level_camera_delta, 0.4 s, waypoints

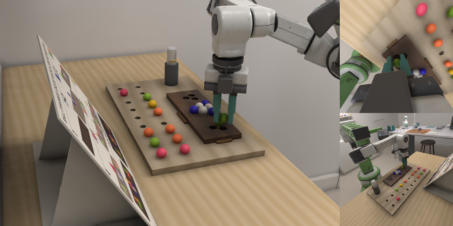R 134 466 933, 0 100 0, -98 0 19, 23. Camera 532, 1 44 90, 100 -1 0

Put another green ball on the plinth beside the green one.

R500513498500500500497
